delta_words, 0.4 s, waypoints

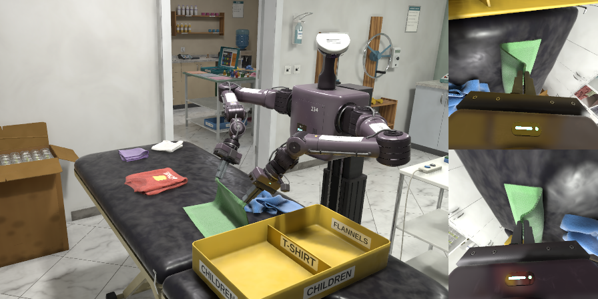R -9 608 1532, -34 78 -53, 78 54 30, 2. L 90 610 1312, -62 78 7, -73 -55 -41, 3. Base. Camera 1576, 0 31 95, 100 -2 0

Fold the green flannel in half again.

R left 69 down 28 near 26 tipaway 4 tipright 9 close 2 L left 69 down 27 near 31 tipaway 3 ccw 1 tipright 11 close 3
